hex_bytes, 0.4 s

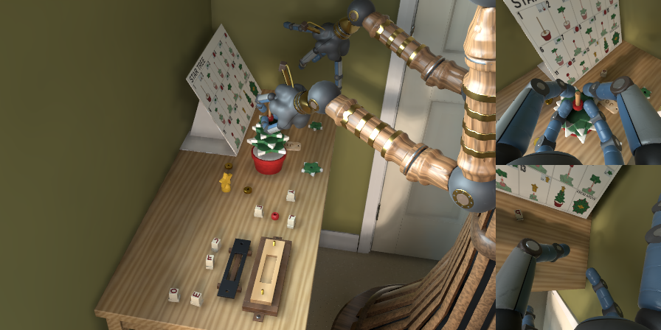R 204 827 1665, -45 78 44, 69 -1 73, 47, tips 0 -33 179, 144 0 160, 0 33 179, -146 0 157. L 62 836 1358, -44 57 69, 37 -58 72, 29, tips 0 24 176, 20 0 175, 3 -24 177, -24 3 176. Base. Camera 1034, 0 60 80, 100 0 0

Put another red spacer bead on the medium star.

800800800800800800C1F8008008008008008008008008008008008008388317E5800800800B9280084B80C8628008187F877F81777D7FE816800800800
